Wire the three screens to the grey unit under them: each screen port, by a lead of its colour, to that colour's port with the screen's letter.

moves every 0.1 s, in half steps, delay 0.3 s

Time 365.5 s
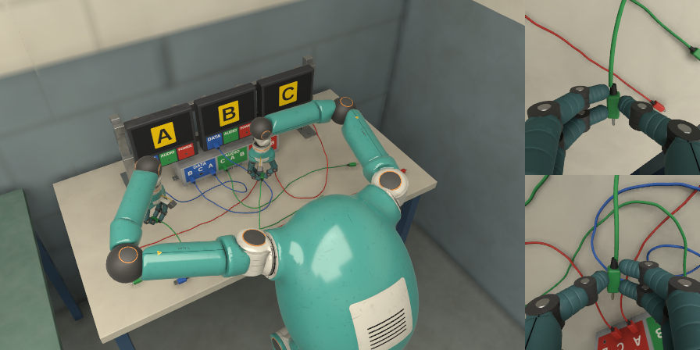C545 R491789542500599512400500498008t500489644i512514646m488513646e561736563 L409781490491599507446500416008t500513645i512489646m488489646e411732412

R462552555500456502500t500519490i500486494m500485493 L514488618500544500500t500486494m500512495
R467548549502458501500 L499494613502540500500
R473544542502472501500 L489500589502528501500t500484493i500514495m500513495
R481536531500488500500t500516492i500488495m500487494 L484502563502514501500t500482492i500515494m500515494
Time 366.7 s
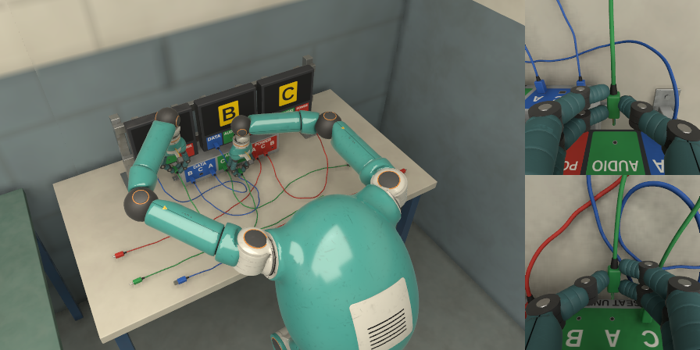C545 R472806565494599510416500446008t500489645i512514646m488513646e550749560 L418775537495599511410500457008t500514645i512489646m488490646e412734459

R486500526 L488500526
R489500521 L489500521
R492500516 L490500517
R493500514 L491500514e507494511
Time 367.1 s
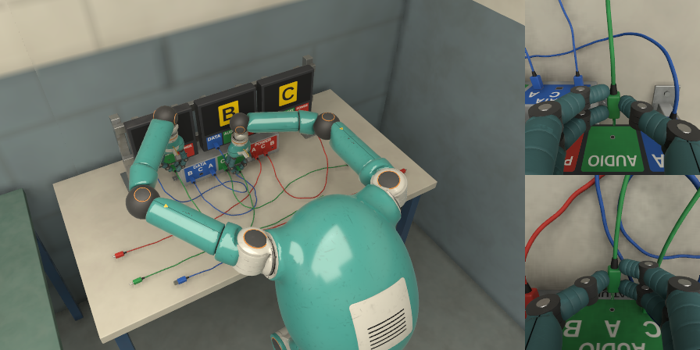C545 R469806569493599510417500445008t500489645i512514646m488513646e548749559 L416775540495599510410500457008t500514645i512489646m488490646e413734462

R495500514 L495500512
R496500509 L496500507
R497500505502500500500t500514493i500488495m500487495 Lt500485493
Rt500516492i500487495m500485494 Lt500483492i500513494m500513494
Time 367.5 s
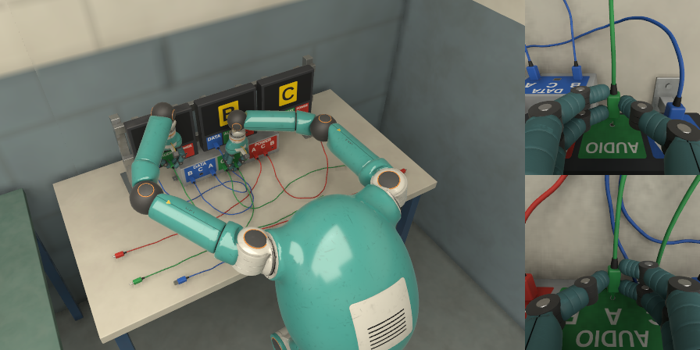C545 R467806573493599510417500445008t500489645i512514646m488513646e546750558 L414775544495599510410500457008t500514645i512489646m488489646e414734466

Rt500518491i500485494m500484493 Lt500481491i500514494m500514494
Rt500519490m500483493 Lt500481490i500515493m500515493
R498500507t500524487i500481492m500480491 L497502505t500476487i500519491m500519491
R497500513t500531480i500474487m500473486 L494502510t500469480i500526486m500525486
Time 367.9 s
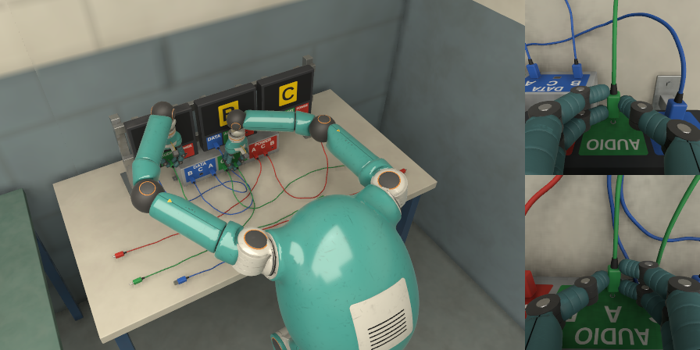C545 R467806574493599510417500444007t500489645i512514646m488513646e545750557 L413775545495599510410500457007t500514645i512489646m488489646e415734466

R495502520t500532478i500473486m500472485 L490502517t500468479i500527485m500526485
R493502522 L488504519m500527485
R492502527 L489504521t500469480
R491504529 L487506522
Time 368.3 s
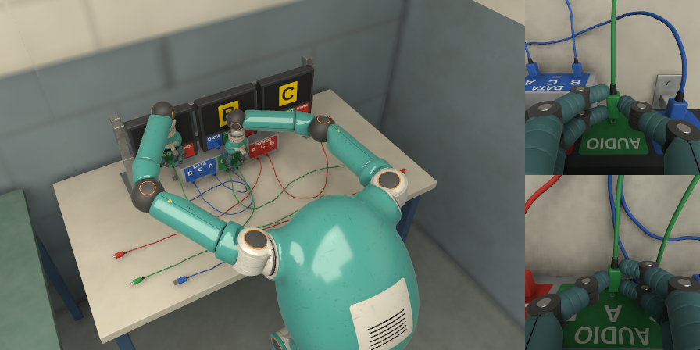C545 R467806574493599510417500444006t500490644i512514646m488513646e545750557 L413775545495599510410500457006t500513644i512489646m488489646e415734467

R493504529 L489506521
L489506521502500501500
hold
hold
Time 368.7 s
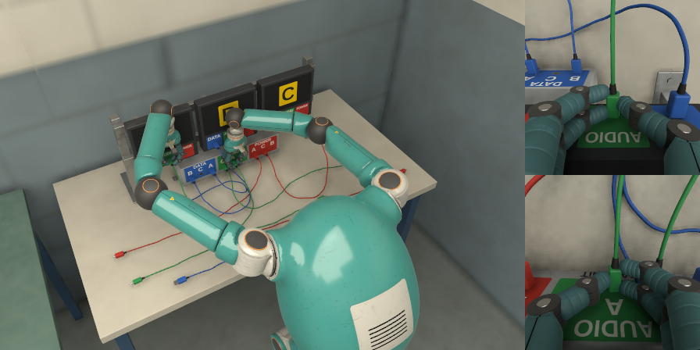C545 R466806576494599510417500444006t500490644i512514646m488513646e542750555 L412775547495599509410499457006t500512644i512489646m488489646e416734470

R496502515t500530480m500472485 L493504512t500476487i500520491m500519491
R496500507t500518489i500483492m500483491e502486501 L495502505t500493497i500506498m500506498
R497498505t500496498i500501498m500502498e502488501 L497500503t500501500i500499500m500499500
R500494502t500482501i500513500m500514500 L498498500t500502500i500498500m500498500
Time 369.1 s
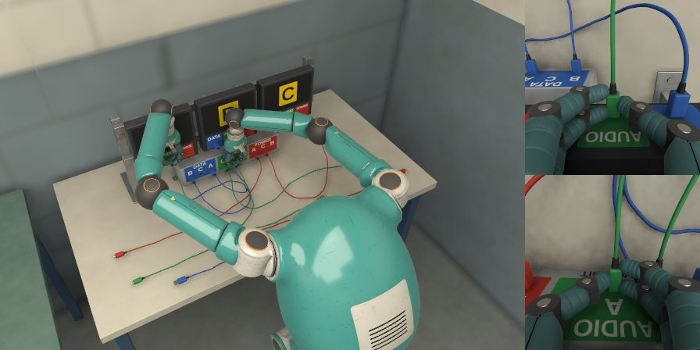C545 R466806576494599510418500443006t500491644i512514646m488513646e542751555 L412775547495599509410499457006t500512644i512489646m488489646e417734470

R505478495500502500500t500480502i500515501m500516501 L503484489t500503500i500497500m500497500
R514460480500504500500i500514501m500517501 L510470473500498500500t500504500i500496500m500496500
R528452456500512500500t500493501i500506501m500512500 L521474443500488500500t500514501i500486500m500486500
R540454437500524500500t500499500i500501500 L531490416500474500500t500512501
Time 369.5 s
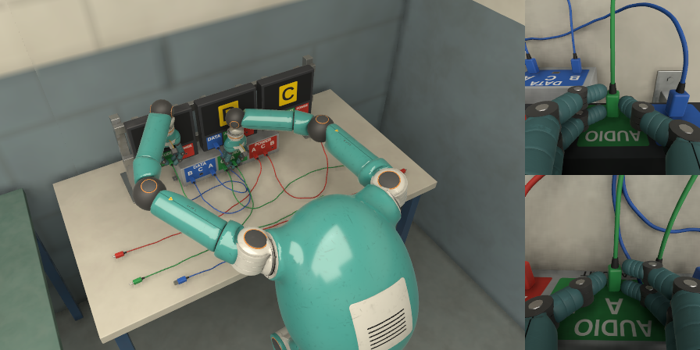C545 R466806576493599511417500444021t500481644i512520646m488519646e544749556 L412774547494599510410499457011t500515644i512486647m488487646e415734469

R547458429498536500500m500499500 L530504402500464500500e475492413
R549460429498544500500t500501500m500496500e536466512 L524510402500456498500t500504500e481492412
R553460430500546498500 L511516401500454498500e486494407
R555464431498546499500 L494524401500454498500
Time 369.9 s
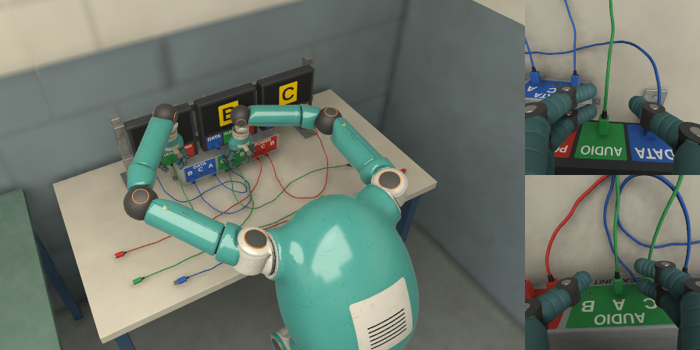C545 R473796565494599512410500456044t500470645i512529647m488533646e550744560 L417770533493599510416499445034t500526645i512475647m488475646e412732458

R565474439498546499500 L479530404500452498500
R576484449500548500500 L470534409500452498500
R586500463498548500500 L466536410500454498500
R590512474498548499500e564494517 L464536412500454500500
